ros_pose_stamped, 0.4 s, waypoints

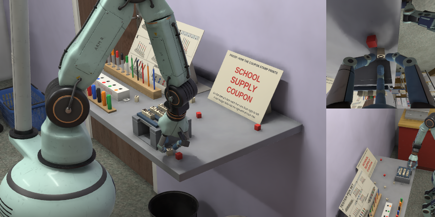R 303 -20 34, 7 40 -91, -76 62 21, 27, tips 0 -22 146, 19 11 147, -19 11 146. Base. Camera -531 -1244 868, 50 75 -43, 82 -57 -4
pose: {position: {x: 0.3033, y: -0.0196, z: 0.0344}, orientation: {x: -0.403, y: 0.891, z: 0.172, w: 0.120}}
gripper: {position: 0.0274}
thumb: {thumb_x: 0.0000, thumb_y: -0.0217, thumb_z: 0.1463}
index: {index_x: 0.0190, index_y: 0.0113, index_z: 0.1467}
middle: {middle_x: -0.0186, middle_y: 0.0106, middle_z: 0.1463}
base: {forward: 0.0000, left: 0.0000, turn_left: 0.000}

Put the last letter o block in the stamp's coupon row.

pose: {position: {x: 0.3026, y: -0.0195, z: 0.0297}, orientation: {x: -0.404, y: 0.891, z: 0.172, w: 0.121}}
gripper: {position: 0.0267}
thumb: {thumb_x: 0.0000, thumb_y: -0.0218, thumb_z: 0.1463}
index: {index_x: 0.0187, index_y: 0.0112, index_z: 0.1461}
middle: {middle_x: -0.0181, middle_y: 0.0101, middle_z: 0.1454}
base: {forward: 0.0001, left: -0.0003, turn_left: 0.000}
